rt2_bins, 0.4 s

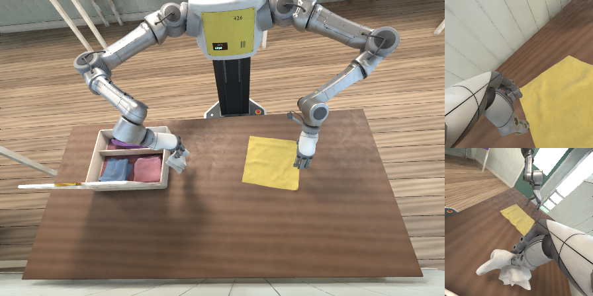R 599 -245 191, 1 1 -100, 0 100 1, 0, tips 17 40 136, 27 54 136, 7 58 137, -11 52 132. L 613 271 86, 0 0 -100, -98 19 0, 53, tips 13 -16 134, 25 -85 135, 6 -85 135, -11 -86 131. Base. Camera 997 13 999, -44 -7 -89, 2 100 -9

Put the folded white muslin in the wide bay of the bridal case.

0 128 119 127 128 128 128 255 128 128 128 128 128 128 128 128 128 128 128 128 128 128 128 128 128 128 124 128 128 128 128 128 128 128 128 128 128 128 128 128 128 128
